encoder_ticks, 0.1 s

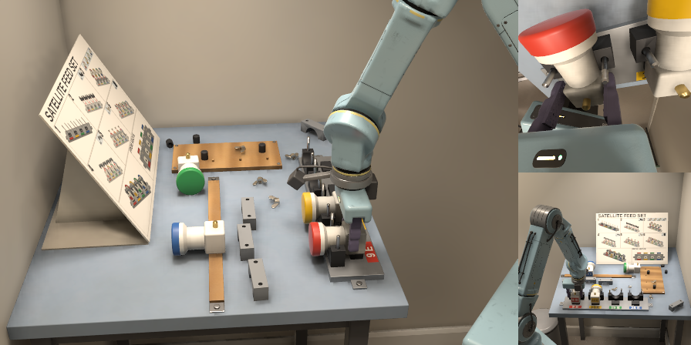R joints -14 30 0 128 -7 25 147, 442 95 56, 0 0 -100, 65 -76 0, 51. Torso joints 512. Base. Camera -3 929 692, 53 -69 -49, -80 -61 -1
1889,2392,2049,3504,1970,2335,3725,51,512,0,0,2048

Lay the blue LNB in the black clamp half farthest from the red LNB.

1888,2376,2048,3503,1966,2355,3718,51,512,0,0,2048
